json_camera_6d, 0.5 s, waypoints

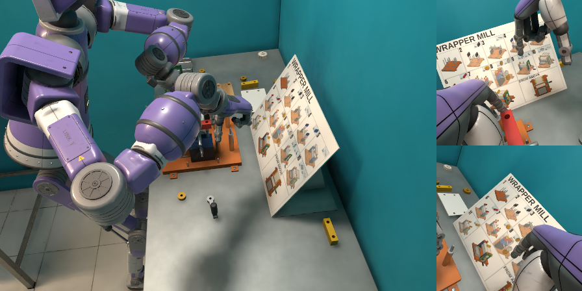R 43 -43 945, 8 70 71, 81 -46 36, 61, tips 15 -6 125, 15 99 126, 6 43 74, -10 40 66. L -61 -68 1056, 10 89 45, -99 13 -2, 49, tips 15 -4 125, 15 -90 125, 6 -45 63, -10 -43 56. Base. Camera 878, -7 -70 -71
{"right": {"position": [0.043, -0.043, 0.945], "rotation": [-0.577, -0.553, 0.601, 0.814, -0.457, 0.360], "gripper": 0.061, "thumb": [0.015, -0.006, 0.125], "index": [0.015, 0.099, 0.126], "middle": [0.006, 0.043, 0.074], "ring": [-0.010, 0.040, 0.066]}, "left": {"position": [-0.061, -0.068, 1.056], "rotation": [0.077, 0.440, -0.895, -0.992, 0.128, -0.022], "gripper": 0.049, "thumb": [0.015, -0.004, 0.125], "index": [0.015, -0.090, 0.125], "middle": [0.006, -0.045, 0.063], "ring": [-0.010, -0.043, 0.056]}, "base": [0.000, 0.000, 0.000]}

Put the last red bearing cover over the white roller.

{"right": {"position": [0.043, -0.043, 0.945], "rotation": [-0.576, -0.553, 0.601, 0.814, -0.457, 0.360], "gripper": 0.061, "thumb": [0.015, -0.005, 0.125], "index": [0.015, 0.099, 0.126], "middle": [0.006, 0.043, 0.074], "ring": [-0.010, 0.040, 0.066]}, "left": {"position": [-0.061, -0.065, 1.061], "rotation": [0.068, 0.434, -0.898, -0.992, 0.121, -0.016], "gripper": 0.034, "thumb": [0.016, -0.034, 0.122], "index": [0.017, -0.060, 0.122], "middle": [0.006, -0.044, 0.063], "ring": [-0.010, -0.042, 0.056]}, "base": [0.000, 0.000, 0.000]}
